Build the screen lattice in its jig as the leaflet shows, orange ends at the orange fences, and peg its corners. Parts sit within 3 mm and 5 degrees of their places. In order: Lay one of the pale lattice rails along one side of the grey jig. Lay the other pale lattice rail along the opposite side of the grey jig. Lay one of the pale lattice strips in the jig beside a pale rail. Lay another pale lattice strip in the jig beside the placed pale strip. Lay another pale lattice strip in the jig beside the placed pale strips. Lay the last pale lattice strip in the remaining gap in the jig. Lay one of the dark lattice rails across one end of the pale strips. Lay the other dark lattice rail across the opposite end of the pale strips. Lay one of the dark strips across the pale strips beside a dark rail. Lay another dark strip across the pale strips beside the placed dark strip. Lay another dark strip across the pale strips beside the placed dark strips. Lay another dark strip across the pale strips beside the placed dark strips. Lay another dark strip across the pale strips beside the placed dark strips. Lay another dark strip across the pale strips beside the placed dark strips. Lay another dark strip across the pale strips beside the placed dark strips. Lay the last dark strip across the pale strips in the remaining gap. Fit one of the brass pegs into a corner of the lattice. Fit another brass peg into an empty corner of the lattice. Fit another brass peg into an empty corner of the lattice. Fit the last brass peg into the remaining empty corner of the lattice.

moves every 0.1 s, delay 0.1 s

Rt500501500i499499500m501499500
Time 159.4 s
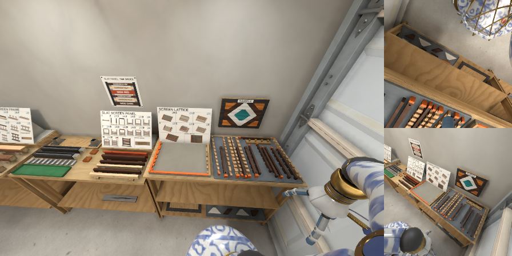C536 R604627295500600500400500504142t500418647i571541647m429541647e546534248

Rt500502500i495497501m505497501
Rt500520506i482489506m518489506
Rt500521506i482490505m518489505
Rt500518504i481489504m519489504
Rt500509501i481489502m519490502
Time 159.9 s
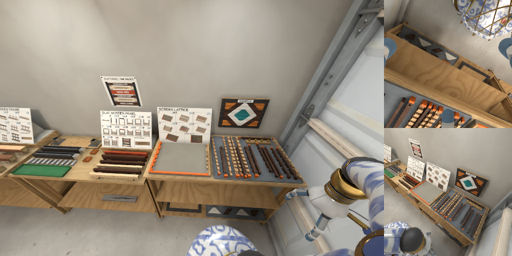C536 R604627295500600500400500504116t500434651i557533651m443533651e546534248

Rt500507500i481489501m519490501
Rt500507499i481489499m519490499
Rt500507499i482490498m518489498
Rt500509498i483491497m516490497
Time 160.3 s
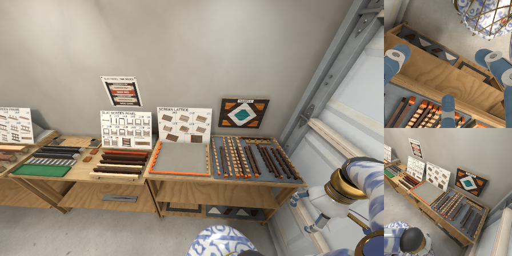C536 R604627295500600500400500504069t500447652i532518652m468519652e546534248

Rt500511497i485492497m514491497
Rt500511497i486492497m514492497
Rt500510496i487492496m513493496
Rm510495497
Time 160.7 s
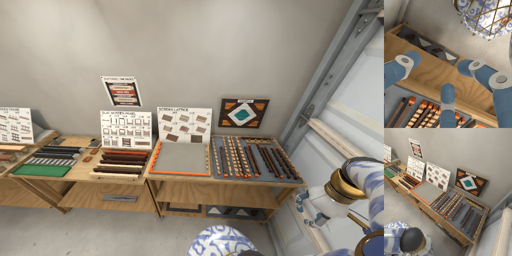C536 R604627295500600500400500504033t500460649i514508649m485508649e546534248

Rm506497498 B503500500
B509498500
B518497499
B527495498
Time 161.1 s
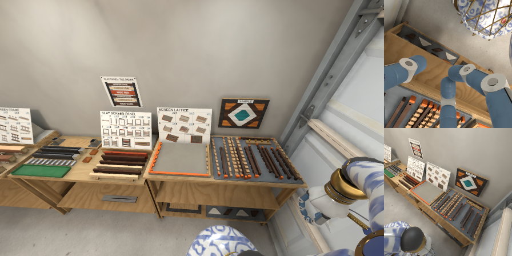C536 R604627296500600500400500504019t500465646i508504647m493505647e546534248

B535494498
B541493498
B544493498
B547492497
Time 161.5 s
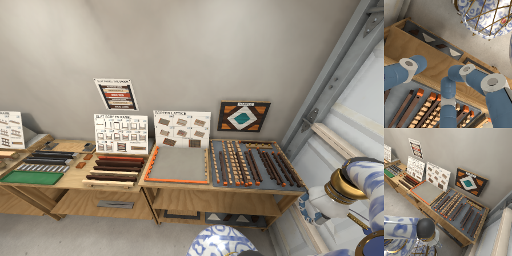C536 R604627295500600500400500504019t500465646i508504647m493504647e546534248

B548492497
B547492497
B542493498
B537493498
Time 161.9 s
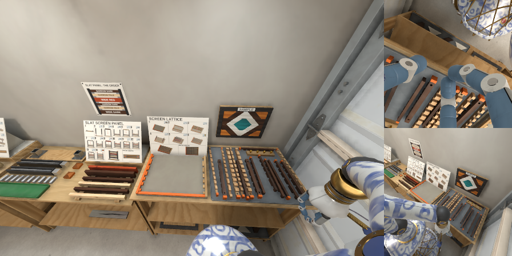C536 R604627295500600500400500504019t500465646i508504647m493504647e546534249

B530495499
B522496499
B512498499
hold
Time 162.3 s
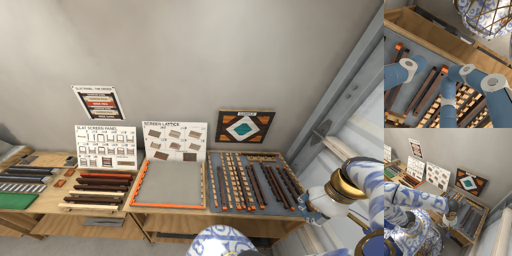C537 R604628295500600499400500504019t500465646i508504647m493504647e546534247

hold
hold
hold
hold
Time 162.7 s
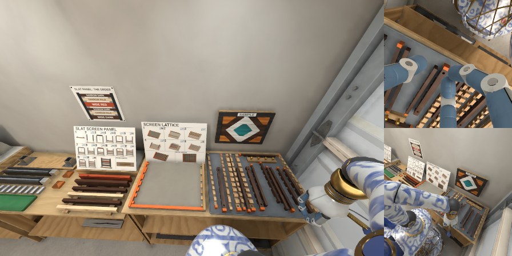C536 R604627295500600500400500504019t500465646i508504647m493504647e546534248

R501499503
R505498510499500498500
R509496522497501495500
R512495536496501493500
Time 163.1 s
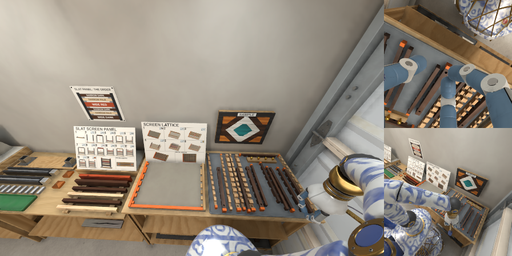C536 R605627298502600499400502504019t500465646i508504647m493504647e546534250

R512497550497500492500
R510503565497499491500
R504511576498498492500e508510561
R495522585499498494500e512516562
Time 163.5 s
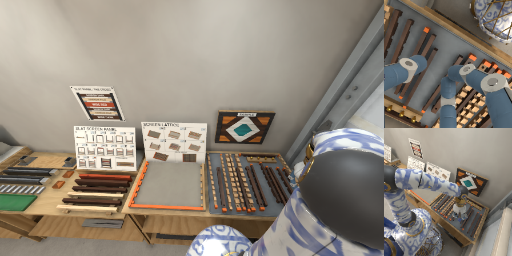C536 R610628325514599492401515503019t500465646i508504647m493504647e549536275

R486534590501498497500e514523564
R476544590502497499500e513529564
R467552584504498502500e513533558
R460555575505499506500e513536551
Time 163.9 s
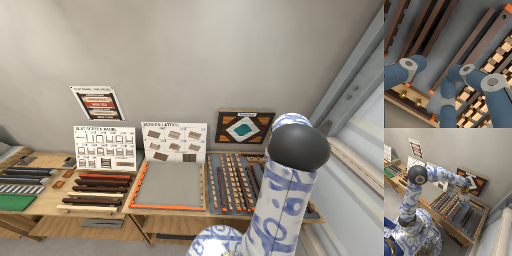C536 R601645362516599493401516500019t500465646i508504647m493504647e555548302

R458553563505500508500e512536543
R459549551505501508500e511533535
R464541539504502508500e509528526
R473529526504502507500e507521517
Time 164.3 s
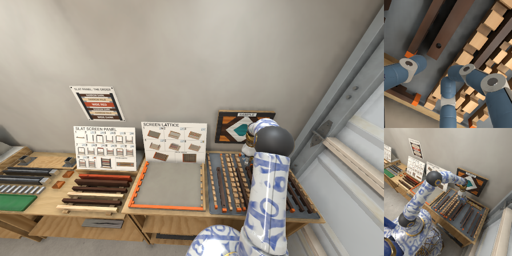C536 R586664382506600497400506502019t500465646i508504647m493504647e558560316

R482518515503502505500e505513509
R492507506
hold
hold
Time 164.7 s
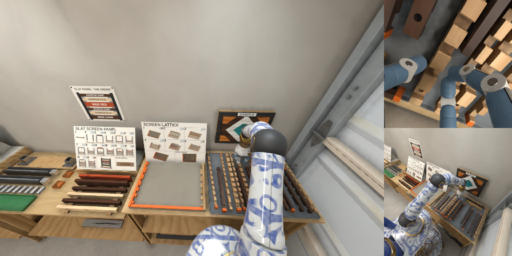C536 R579670388500600499400500504019t500465646i508504647m493504647e560566321

R499500500
R498502499
R498505498501499501500
R498508498
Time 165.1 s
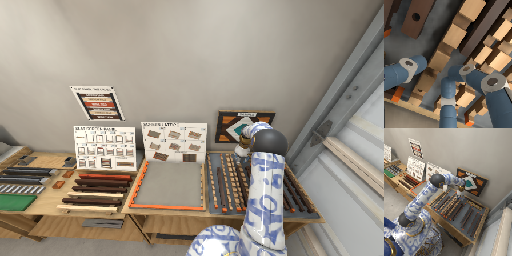C536 R579671388500600500400500504019t500465646i508504647m493504647e560566321

R499512499
R500515500
R500514500
R500510500
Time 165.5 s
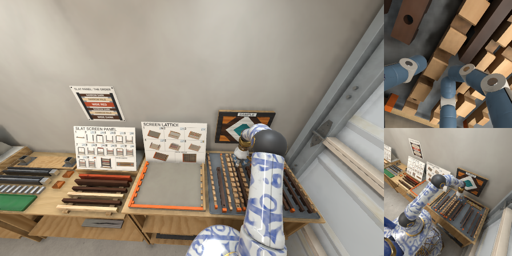C536 R578676387499600500400499504019t500465646i508504647m493504647e561567322

R500505500
hold
Ri499500500
hold
Rt500502500i498499500m503498500
Rt500504500i496498500m504498500
hold
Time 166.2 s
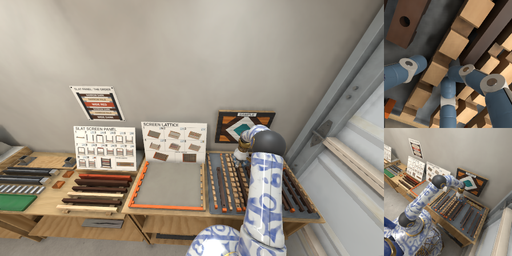C536 R578678387499600500400499504018t500465646i507504647m493504647e561569323

Rt500504500
Rt500505500
Rt500505499i491495495m509495495
Rt500514495i479489485m521488485
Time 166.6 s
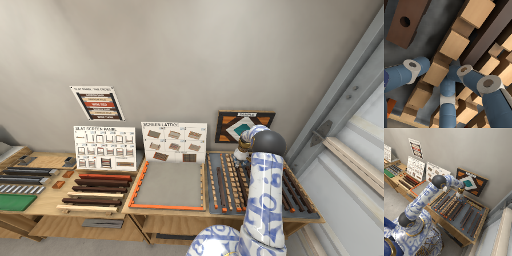C536 R578678387499600500400499504014t500470647i506503648m493503648e561569323

Rt500522490i470483474m530483474
Rt500524489i468483471m532483471
Rt500525488i468483471m532483471
Rt500524489
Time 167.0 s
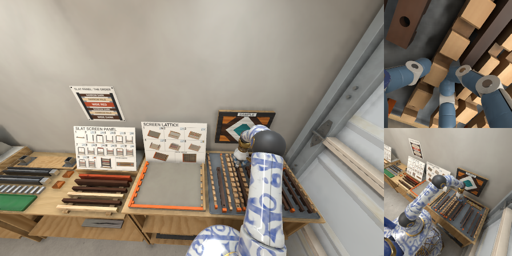C536 R578678387499600500400499504010t500472646i505502647m495502647e561569323

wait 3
R500499500
R500496500
R500492500
R500482500
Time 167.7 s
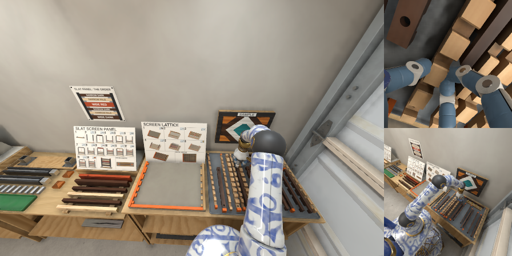C536 R578678387499600500400499504010t500472646i505502647m495502647e561568322

R500471500
R500463499
R500460499
R500461500
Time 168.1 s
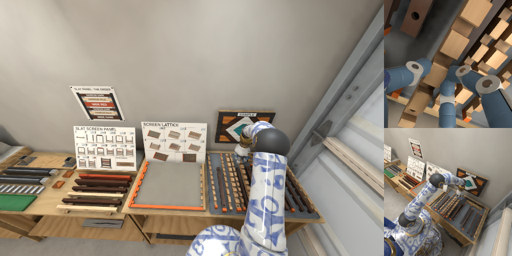C536 R578667387499600501400499504010t500472646i505502647m495502647e560563319

R500467500
R500477500
R500487500
R500495500
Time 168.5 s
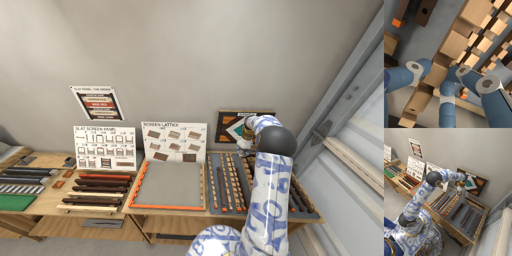C536 R578652388499600501400499504010t500472646i505502647m495502647e559558314

hold
hold
R497500497499502501500
R491500494499505501500
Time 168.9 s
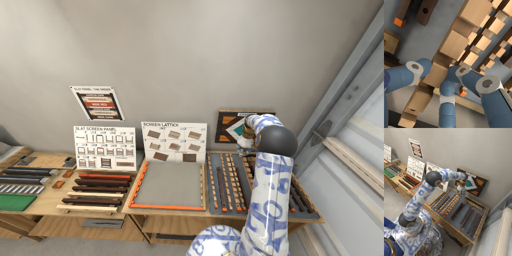C536 R578652387499600500400499504010t500472646i505502647m495502647e559558314

R477500486499512500500
R464499478499519500500
R453498471499524500500
R446499466498528501500
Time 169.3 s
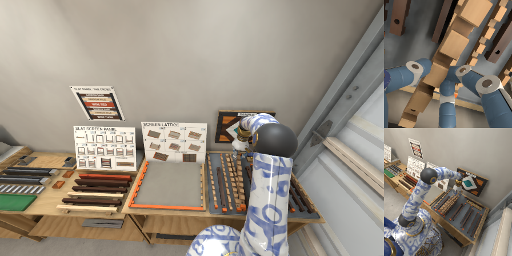C536 R567652380499600499403499525010t500472646i505502647m495502647e554554310

R443499465498530501500
R442499464498530502500
R443499464498530502500
R443499465498530502500
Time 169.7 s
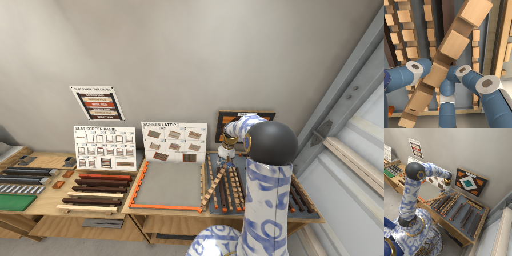C536 R543652365497600499422499563010t500472646i505502647m495502647e543545300

R442500465498530502500
R443500464498529503500
R443501464498530503500
R443503465498530503500
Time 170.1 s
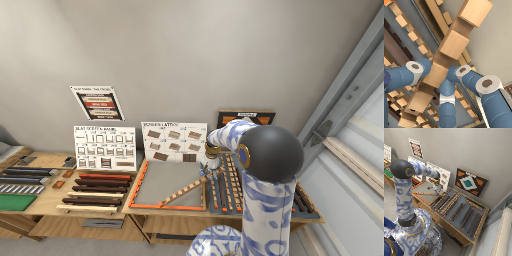C536 R520652350495600499456499590010t500472646i505502647m495502647e535540289

R444512466499528502500
R448521468499526502500
R459528475499521502500
R472529482500514502500
